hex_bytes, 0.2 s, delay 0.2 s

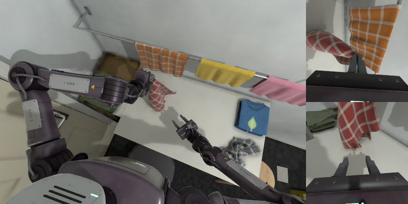R 77 839 167, -44 55 71, 82 -8 57, 48. L -60 594 331, 37 64 67, 24 -76 60, 2. Base. Camera 988, -8 94 32, 100 9 0

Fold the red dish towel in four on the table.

7E78048077E283A85E9067DF8407C77EE82E7BBF76800800800
